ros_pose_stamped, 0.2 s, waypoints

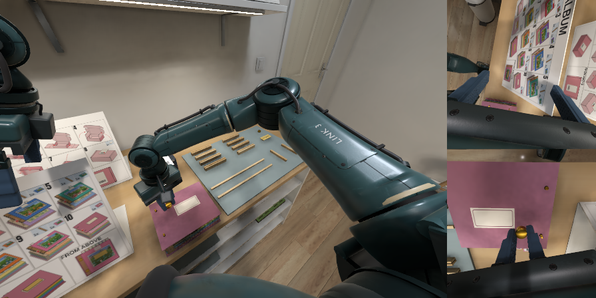R 423 44 90, 0 0 -100, -47 88 0, 19. L 399 239 316, -9 36 -93, 97 24 0, 108. Base. Camera 111 -29 509, 75 -27 -61, -34 -94 0
right_pose: {position: {x: 0.4234, y: 0.0438, z: 0.0897}, orientation: {x: -0.241, y: 0.970, z: -0.002, w: 0.001}}
right_gripper: {position: 0.0188}
left_pose: {position: {x: 0.3986, y: 0.2386, z: 0.3163}, orientation: {x: -0.606, y: -0.773, z: -0.115, w: 0.148}}
left_gripper: {position: 0.1080}
base: {forward: 0.0000, left: 0.0000, turn_left: 0.000}

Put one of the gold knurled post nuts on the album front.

right_pose: {position: {x: 0.4159, y: 0.0715, z: 0.0921}, orientation: {x: -0.251, y: 0.968, z: 0.003, w: 0.004}}
right_gripper: {position: 0.0139}
left_pose: {position: {x: 0.3992, y: 0.2383, z: 0.3165}, orientation: {x: -0.606, y: -0.773, z: -0.114, w: 0.150}}
base: {forward: 0.0002, left: 0.0002, turn_left: 0.000}
